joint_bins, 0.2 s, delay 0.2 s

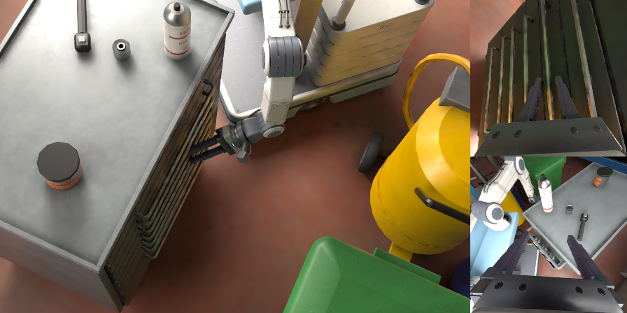R joints 1 7 93 47 91 90, 618 -11 535, -12 73 -67, 99 0 -17, 80. L joints 74 76 102 101 63 72, 603 528 40, 89 -7 -44, 39 -38 84, 28. Torso joints 695. Camera 857 1171 1999, -18 -29 -94, -93 35 7

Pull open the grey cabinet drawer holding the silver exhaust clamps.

128 128 128 128 128 128 255 127 128 127 129 128 128 89 128
